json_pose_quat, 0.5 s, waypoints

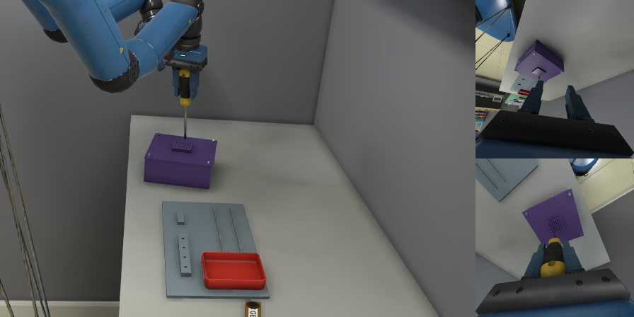R 537 124 237, 12 10 -99, -69 72 -1, 31. L 588 329 247, 11 -59 -80, 99 7 9, 44. Base. Camera -185 -1236 735, 51 76 -40, 85 -51 11
{"right": {"position": [0.537, 0.124, 0.237], "rotation": [0.071, -0.371, 0.926, 0.023], "gripper": 0.031}, "left": {"position": [0.588, 0.329, 0.247], "rotation": [0.257, 0.657, 0.685, -0.182], "gripper": 0.044}, "base": [0.000, 0.000, 0.000]}

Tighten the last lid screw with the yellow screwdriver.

{"right": {"position": [0.482, 0.111, 0.237], "rotation": [0.070, -0.800, 0.596, -0.014], "gripper": 0.000}}
